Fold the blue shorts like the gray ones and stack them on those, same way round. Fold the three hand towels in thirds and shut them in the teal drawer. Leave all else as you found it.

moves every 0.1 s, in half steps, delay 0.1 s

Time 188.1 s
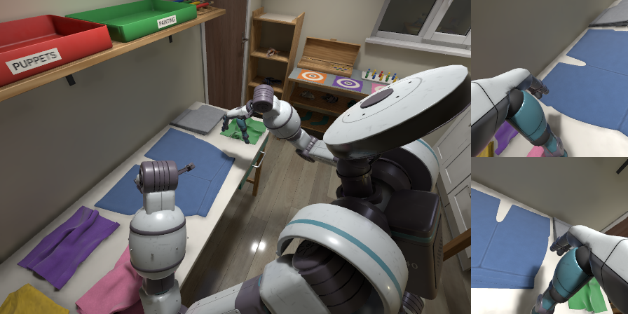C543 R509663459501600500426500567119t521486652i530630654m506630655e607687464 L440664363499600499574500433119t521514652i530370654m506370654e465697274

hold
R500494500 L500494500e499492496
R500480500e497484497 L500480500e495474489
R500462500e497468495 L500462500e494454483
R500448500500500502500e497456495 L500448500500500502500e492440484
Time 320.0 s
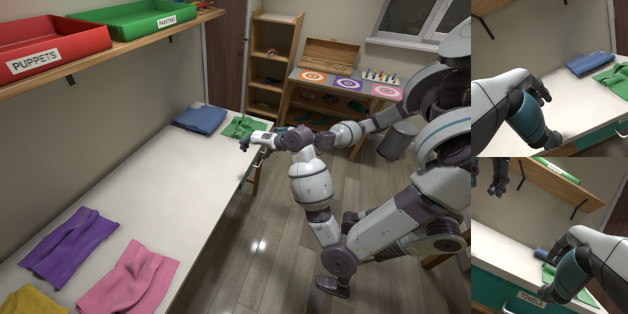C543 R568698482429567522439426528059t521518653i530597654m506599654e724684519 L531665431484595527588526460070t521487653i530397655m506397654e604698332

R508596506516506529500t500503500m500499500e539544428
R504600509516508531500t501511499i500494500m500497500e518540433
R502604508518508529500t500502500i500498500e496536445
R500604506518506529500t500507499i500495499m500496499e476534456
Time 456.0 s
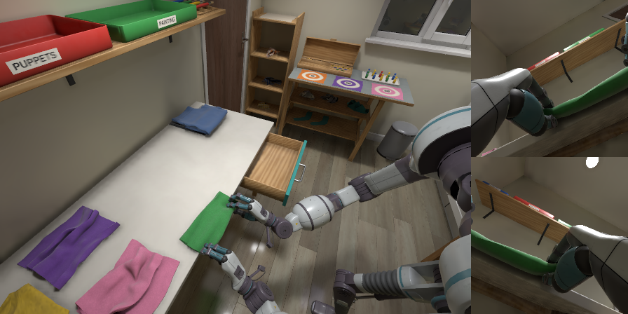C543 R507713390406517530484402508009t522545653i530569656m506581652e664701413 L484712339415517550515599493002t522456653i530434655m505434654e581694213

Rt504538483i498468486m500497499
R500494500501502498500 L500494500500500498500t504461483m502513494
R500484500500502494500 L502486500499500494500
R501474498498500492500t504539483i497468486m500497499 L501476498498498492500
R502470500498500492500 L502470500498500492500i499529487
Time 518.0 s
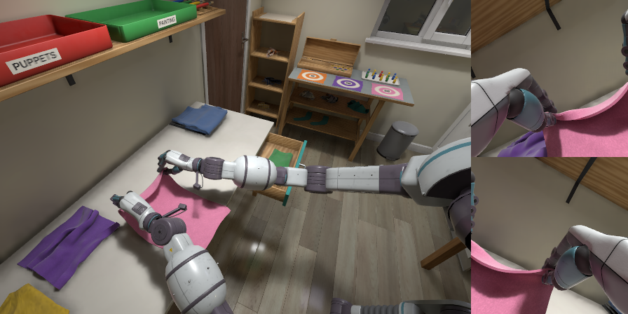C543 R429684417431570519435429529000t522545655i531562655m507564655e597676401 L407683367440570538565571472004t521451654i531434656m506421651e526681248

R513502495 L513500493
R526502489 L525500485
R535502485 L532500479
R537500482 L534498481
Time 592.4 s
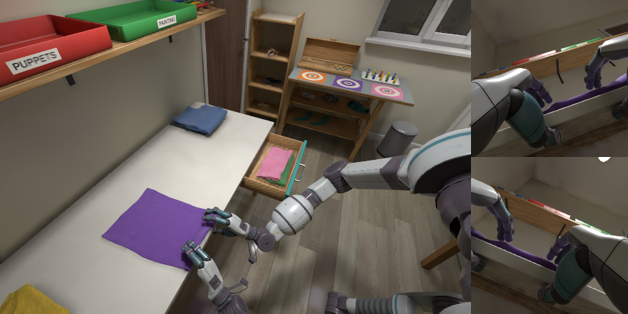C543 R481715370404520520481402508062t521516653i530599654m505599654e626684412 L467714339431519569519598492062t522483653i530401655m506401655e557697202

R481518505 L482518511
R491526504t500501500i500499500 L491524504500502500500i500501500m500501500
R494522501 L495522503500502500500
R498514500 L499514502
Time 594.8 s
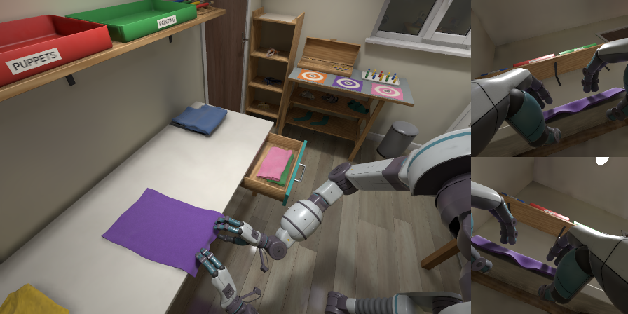C543 R495719363404520519481402508056t521520653i530597655m506596654e635685412 L482718333432519570519598491056t521480653i530404655m506404655e564697194

hold
L500500500
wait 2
R504498516502504500500 L494498491499492502500
R506494532502506501500 L485496481497484503500
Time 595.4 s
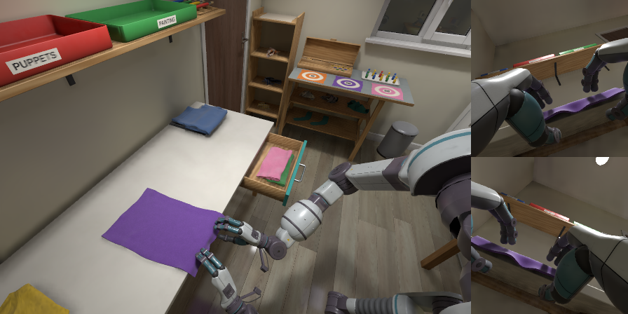C543 R495719363404520519481402508056t521520653i530597655m506596654e635685412 L482717333431519570519598491056t521480653i530404655m506404655e564697194

R506494538502506501500 L482496480497480503500
R503498534502506501500 L481496482499480502500
R498502533502508501500 L480500485499482504500
R496504532502510501500 L478502485499482504500
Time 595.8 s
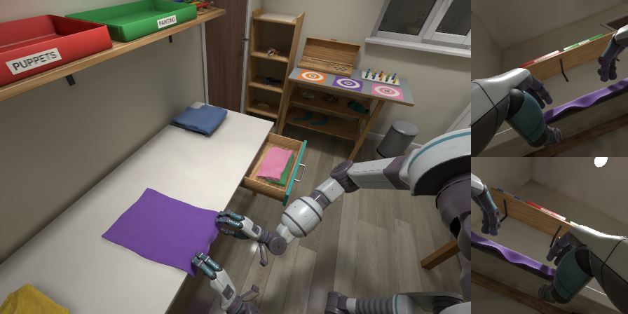C543 R497718371405519524482402507056t521520653i530597655m506596654e637684414 L477717329422519560518598492056t521480653i530403655m506404655e569699195

R495506528502510501500 L481506488499482504500
R497508521502510501500 L486508495499484502500
R497510511 L491510498499490502500
R497512503 L496510499
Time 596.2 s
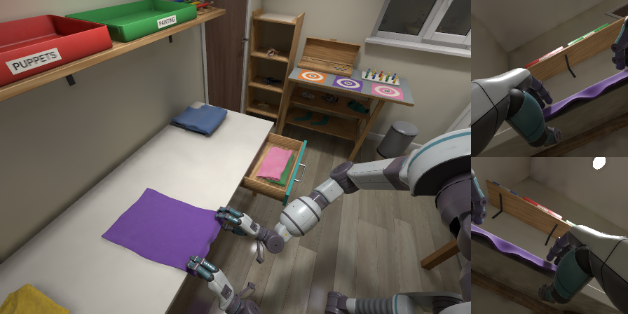C543 R496720376406517530484402507056t521520653i530597655m506596654e636685413 L473718326415517550516599493056t521480653i530403655m506404655e573702200

L498508500
R500504500
hold
hold
hold
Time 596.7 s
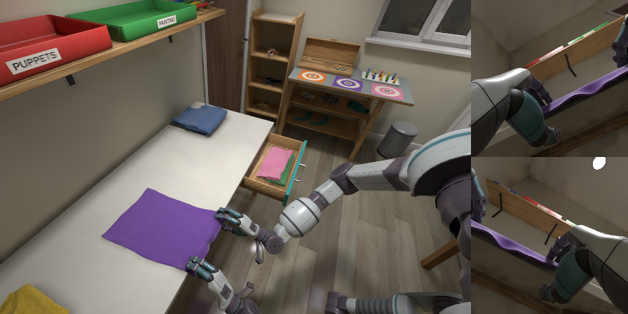C543 R495721377406517531484402506056t521520653i530597655m506596655e636686412 L473719326415517550515599493056t521480653i530403655m506404655e572703201

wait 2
R500502500 L500502500
hold
R500504500
R500504500
R500504500 L500502500
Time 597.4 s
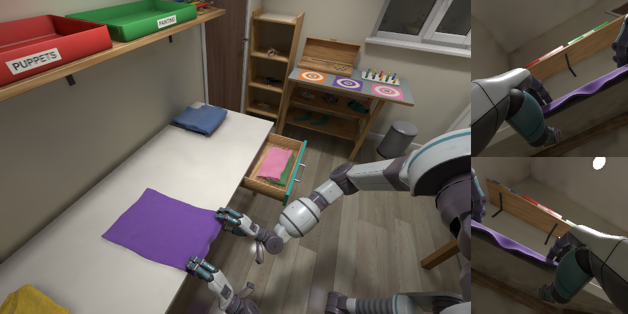C543 R495721377406517531484402506056t521520653i530597655m505597655e636686412 L473719326415517550516599493056t521480653i530403655m506403655e572703201

Ri500499500m501499500
hold
Rm501498500 L500502500
R500504500
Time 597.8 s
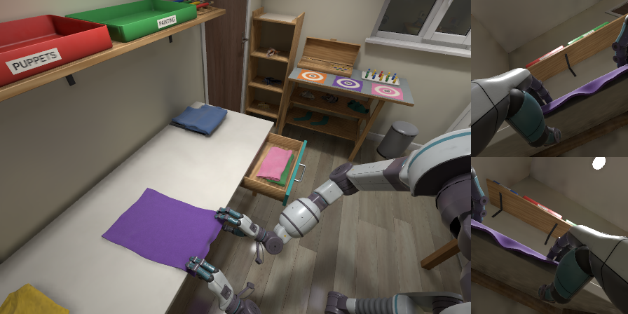C543 R495721377406517531484401506057t521520653i530597655m506598655e636686412 L473720326415517550516599493057t521480653i530403655m506403655e572703201

Ri500498500
R500502500m500497499 Lm499501500
L498502500
Ri500497500m499496499 Lm499502499
hold
Li500501500m500502499
Rm500496499
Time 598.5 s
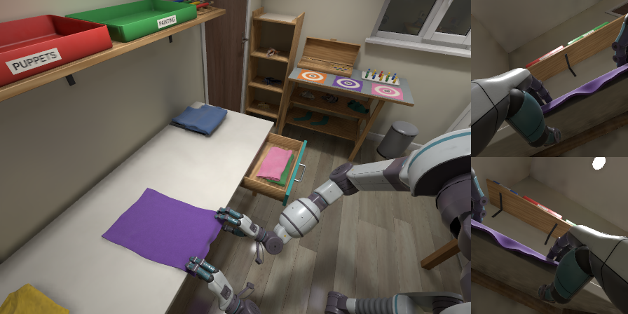C543 R495721376406517531484401506056t521520653i530597655m506597654e636686412 L473720326415517550515599493057t521480653i530403655m505403654e572703201

hold
Lm501503500
R502504500i500497499m500496499 L502502500
R504504499m500495499 L506502499
R507504496 L507500496
R507502496 L507500496i500501500
R506502499
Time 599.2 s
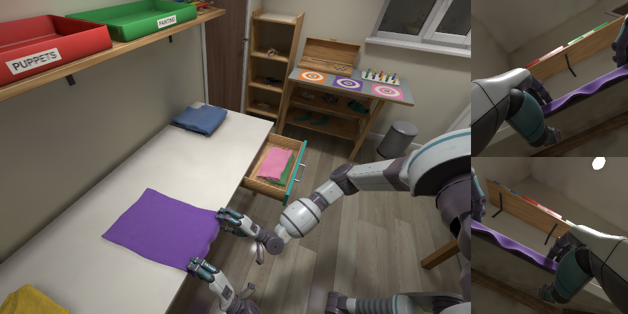C543 R496721376406517531484401506056t521520653i530597654m506597654e636686412 L474720326415517550516599493057t521480653i530403655m506403655e573702200

Ri499497500
R502504500m500495500 Lm500503500
hold
Ri500497500
Rt500503500i500496500m500498499 Lt500497500i500503500m500504499
R502502500t501507499m500496499 L502500500t501493499i500505499m500503499
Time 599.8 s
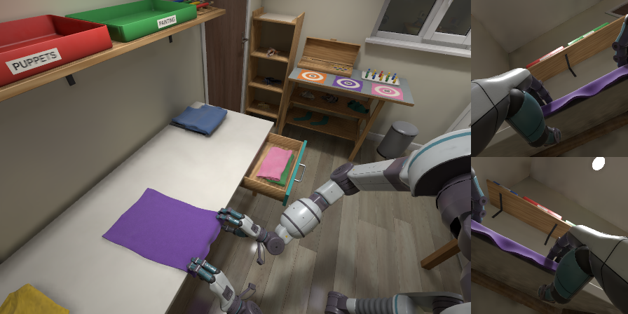C543 R497721376406517531484401506055t521520653i529596655m505597655e637686412 L474720325415517550515599493056t521480653i530404655m506403655e573702200

R504500499t500501500i500499500m500499499 L502498500t500499500i500501500m500502500
R504498499t500502500i501500500 L504498499t500498500i500504500m500501500
R504496499t500503501 L504496499t500497501i500504500
R503494497m501500500 L504494499i500505500
